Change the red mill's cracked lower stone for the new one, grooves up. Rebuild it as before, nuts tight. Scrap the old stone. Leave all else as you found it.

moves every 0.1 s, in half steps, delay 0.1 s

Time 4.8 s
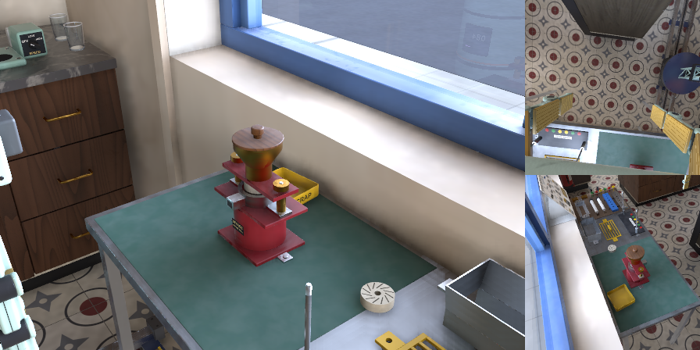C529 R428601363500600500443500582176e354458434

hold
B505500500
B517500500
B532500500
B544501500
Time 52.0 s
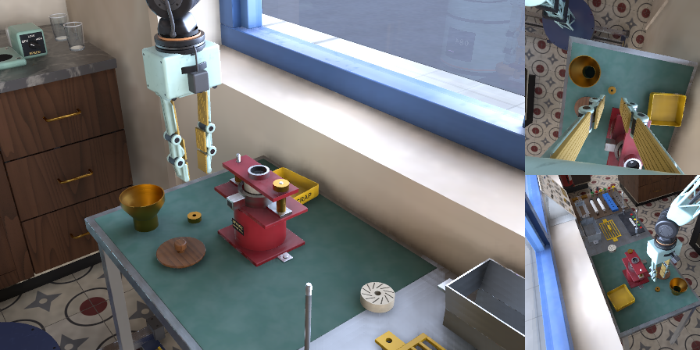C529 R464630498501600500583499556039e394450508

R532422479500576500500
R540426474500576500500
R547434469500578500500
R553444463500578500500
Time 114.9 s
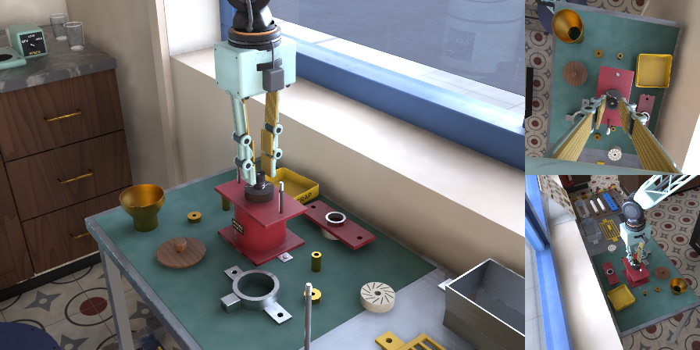C529 R496626483500600500585500553034e410464501

R500500500500582500500
R500500500500580500500
R500500500500580500500
R500500500500572500466
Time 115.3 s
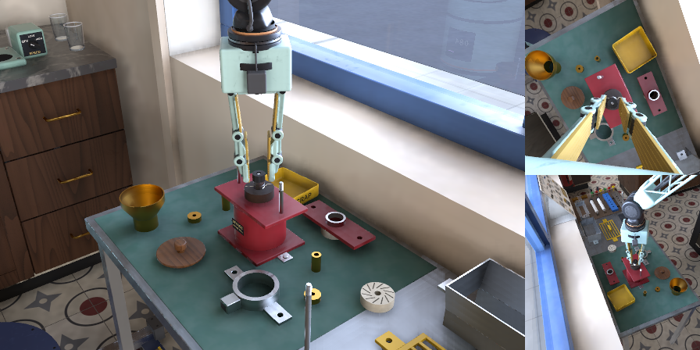C529 R496626483500600500600500496034e410464501

R500500500500548500500
R500500500500514500500
R500500500500468500500
R500500500500432500500
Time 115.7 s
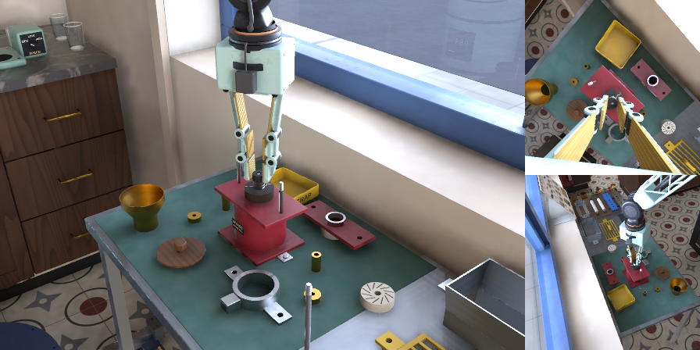C529 R497626483500600500596500471023e410464501

R500500500500418500500
R500500500500418500500
R500500500500418500500
R500500500500418500500
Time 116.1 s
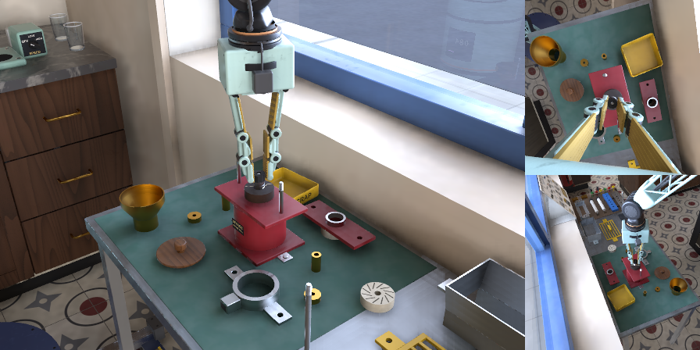C529 R497626483500600500596500529023e410464501

R500500500500420500500
R500500500500420500500
R500500500500420500500
R500500500500418500500
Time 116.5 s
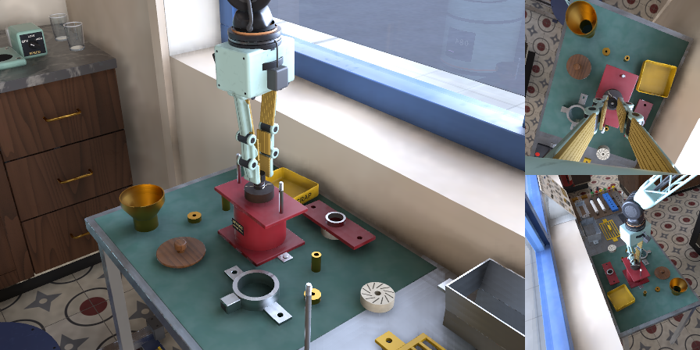C529 R497626483500600500562500578023e410464501

R500500500500418500500
R500500500500420500500
R500500500500420500500
R500500500500418500500
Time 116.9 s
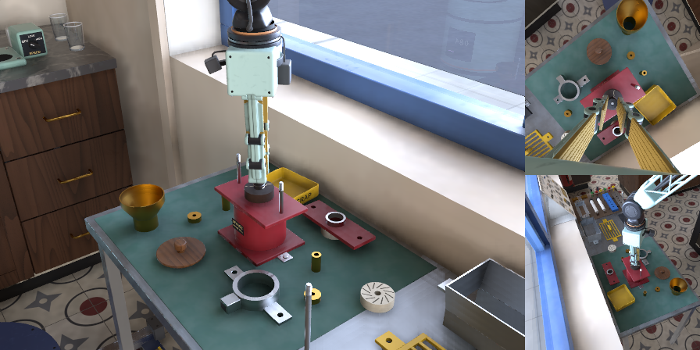C529 R497626483500600500507500600023e410464501

R500500500500418500500
R500500500500418500500
R500500500500420500500
R500500500500420500500
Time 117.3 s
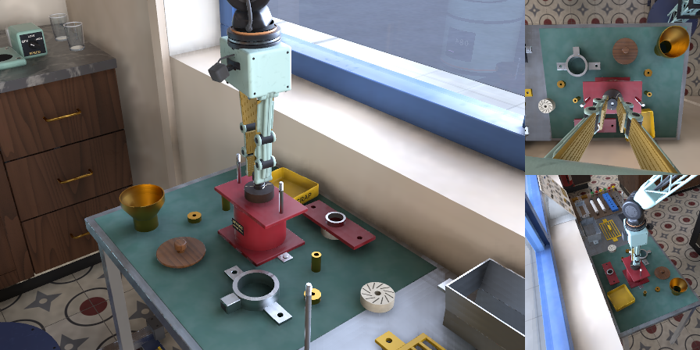C529 R496626483500600500448501586023e409463501

R500500500502418501500
R500500500502418501500
R500500500500420500500
R500500500500420500500
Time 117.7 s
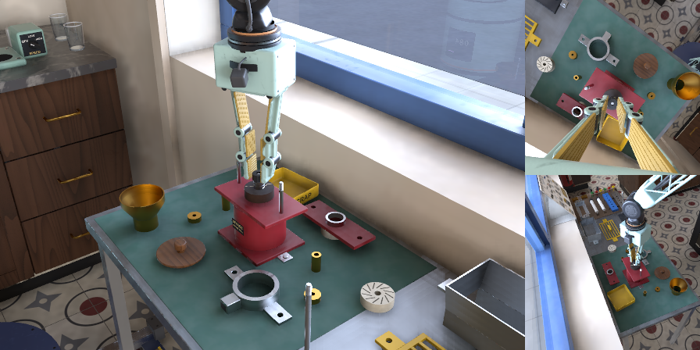C529 R497626483500600501409500541023e409464500

R500500500500418500500
R500500500498418499500
R500500500498420499500
R499500502500420500500
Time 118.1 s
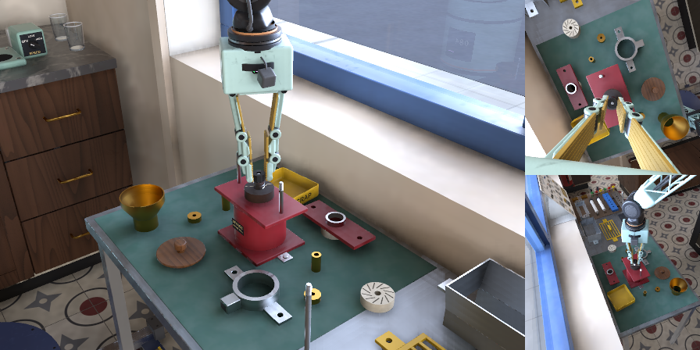C529 R497626483500600500402500482023e410464500

R500500500500418500500
R500500500500418500500
R500500500500420500500
R500500500500420500500
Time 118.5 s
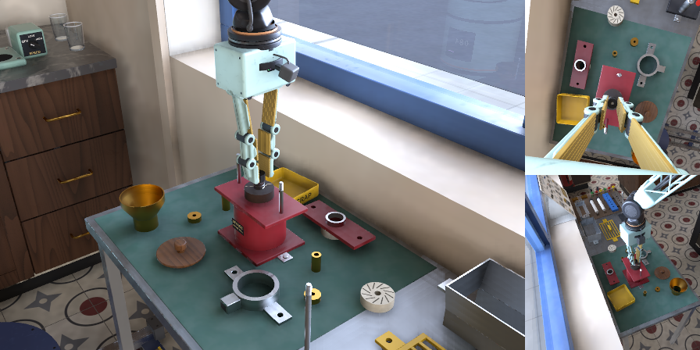C529 R497626483500600500430500429023e410464500

R500500500500432500511
R500500500500458500500
R500500500500480500500
hold
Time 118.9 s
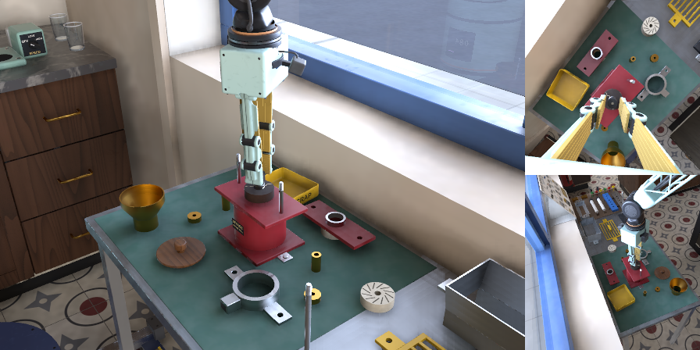C529 R497626483500600500464500407034e410464500

hold
hold
hold
R500500500500534500500
R500500500500568500500
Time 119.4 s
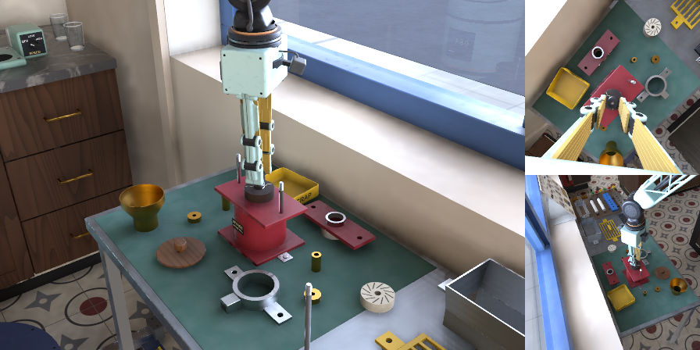C529 R497626483500600500463500407034e410464500

R500500500500582500500
R500500500500582500500
R500500500500580500500
R500500500500580500500
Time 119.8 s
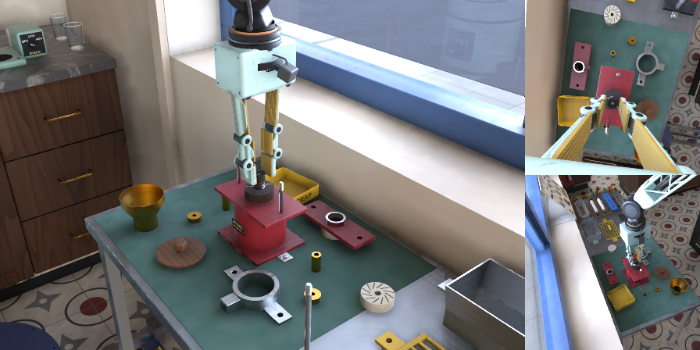C529 R497626483500600500417500444034e410464500

R500500500500582500500
R500500500500582500500
R500500500500580500500
R500500500500580500500
